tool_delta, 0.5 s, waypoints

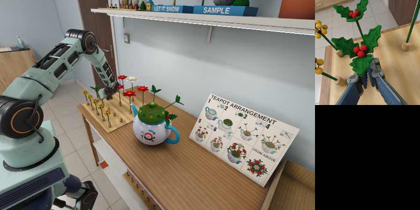R -412 590 1005, -53 64 56, 73 0 68, 3. Base. Camera 666, 2 53 84, 100 -4 0

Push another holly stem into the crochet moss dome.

R514500488500500500497 B500500500
